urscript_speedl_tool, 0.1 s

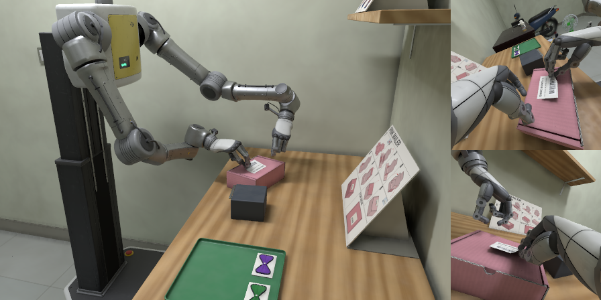R 74 536 1287, 61 79 -10, 60 -54 -60, 0, tips 18 44 134, 26 56 135, 7 57 135, -11 47 60. L 186 515 1339, -24 97 -3, 10 5 99, 10, tips 17 -32 122, 18 -69 123, 7 -47 80, -11 -44 71. Base. Camera 1430, 0 35 94, 100 1 0

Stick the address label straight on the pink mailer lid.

speedl(in_tool([-0.007, -0.016, 0.015, 0.00, 0.00, 0.00]), a=5) # right
rq_move(255) # right
set_thumb([0.000, 0.000, 0.000]) # right
set_index([0.000, 0.000, 0.000]) # right
set_middle([0.000, 0.000, 0.000]) # right
set_ring([0.000, 0.000, 0.000]) # right
speedl(in_tool([0.124, -0.147, 0.102, 0.00, 0.00, 0.00]), a=5) # left
rq_move(232) # left
set_thumb([0.000, 0.000, 0.000]) # left
set_index([0.000, 0.000, 0.000]) # left
set_middle([0.000, 0.000, 0.000]) # left
set_ring([0.000, 0.000, 0.000]) # left
set_base([0.000, 0.000, 0.00])
